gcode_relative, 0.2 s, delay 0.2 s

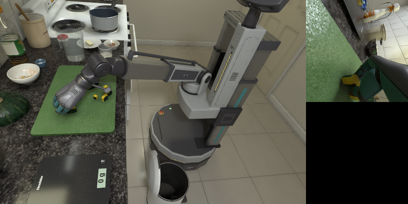R 767 433 943, 55 -24 -80, 42 91 2, 16, tips 15 29 122, 21 59 122, 5 60 123, -12 54 119, -28 57 107. Camera 534 975 1503, -16 -71 -69, -99 12 10

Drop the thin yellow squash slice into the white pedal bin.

G91 G1 X0.9 Y-0.2 Z24.5 A0.0 B0.0 C0.0 S1.3
